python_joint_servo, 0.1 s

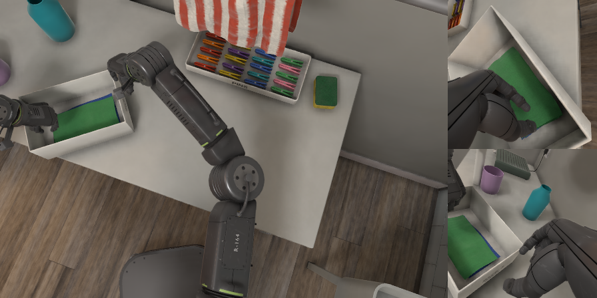R joints 86 21 -63 62 86 -72 6, 654 -53 194, -15 21 -97, 81 58 0, 25, tips 13 13 104, 13 65 105, 5 36 62, -8 34 56, -18 32 50. L joints 97 35 -99 73 104 -71 -40, 600 185 88, -3 35 -94, -27 90 35, 6, tips 12 -26 105, 15 -53 107, 5 -37 59, -8 -35 53, -18 -33 47. Torso joints 678. Camera 269 -253 970, 24 -4 -97, -13 -99 1
right.servo_j([1.499, 0.373, -1.098, 1.075, 1.494, -1.264, 0.108])
right.gripper.move(0.025)
right.move_thumb(0.013, 0.013, 0.104)
right.move_index(0.013, 0.065, 0.105)
right.move_middle(0.005, 0.036, 0.062)
right.move_ring(-0.008, 0.034, 0.056)
right.move_little(-0.018, 0.032, 0.050)
left.servo_j([1.686, 0.615, -1.730, 1.266, 1.820, -1.239, -0.701])
left.gripper.move(0.006)
left.move_thumb(0.012, -0.026, 0.105)
left.move_index(0.015, -0.053, 0.107)
left.move_middle(0.005, -0.037, 0.059)
left.move_ring(-0.008, -0.035, 0.053)
left.move_little(-0.018, -0.033, 0.047)
torso.move(0.678)

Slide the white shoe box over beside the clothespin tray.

right.move_thumb(0.013, 0.013, 0.105)
right.move_ring(-0.008, 0.034, 0.055)
right.move_little(-0.018, 0.033, 0.049)
left.servo_j([1.729, 0.645, -1.718, 1.254, 1.880, -1.254, -0.753])
left.gripper.move(0.037)
left.move_thumb(0.012, -0.005, 0.104)
left.move_index(0.013, -0.074, 0.106)
left.move_middle(0.005, -0.037, 0.062)
left.move_ring(-0.008, -0.035, 0.054)
left.move_little(-0.018, -0.033, 0.048)
